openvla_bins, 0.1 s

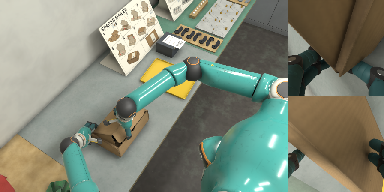R -89 123 1115, -12 35 93, -38 -88 28, 99, tips 0 -58 146, 12 58 147, -12 58 146. L -231 160 1186, 18 -11 98, -17 97 15, 8, tips 0 13 145, 12 -12 146, -12 -12 146. Base. Camera 1881, -1 -61 -79

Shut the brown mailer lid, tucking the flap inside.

127 129 130 126 129 127 196 128 128 128 128 128 128 128 128 128 128 128 128 128 128 128 15 128 128 128 128 128 128 128 128 128 128 128 128
